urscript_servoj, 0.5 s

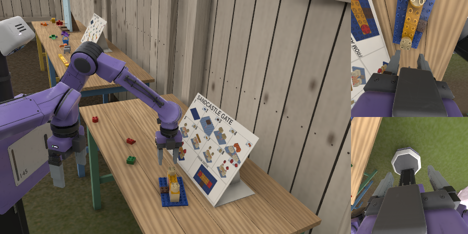R joints 152 40 68 116 -5 -110 103, 341 -110 1010, 0 0 -100, 0 -100 0, 94. L joints 151 -11 -11 102 35 -61 -60, 509 267 838, 1 0 -100, -88 -48 -1, 48. Torso joints 573. Base. Camera 779 -699 1551, -22 86 -46, 96 28 6
servoj([2.6449, 0.6948, 1.1856, 2.0324, -0.0923, -1.9190, 1.7934]) # right
rq_move(0) # right
servoj([2.6431, -0.1863, -0.1888, 1.7734, 0.6090, -1.0728, -1.0548]) # left
rq_move(124) # left
set_torso([0.573])
set_base([0.000, 0.000, 0.0000])

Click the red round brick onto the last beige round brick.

servoj([2.6457, 0.6934, 1.1861, 2.0306, -0.0907, -1.9202, 1.7940]) # right
servoj([2.8394, -0.1766, -0.3781, 2.1532, 0.6153, -0.9237, -1.0407]) # left
set_base([0.000, 0.000, 0.0001])
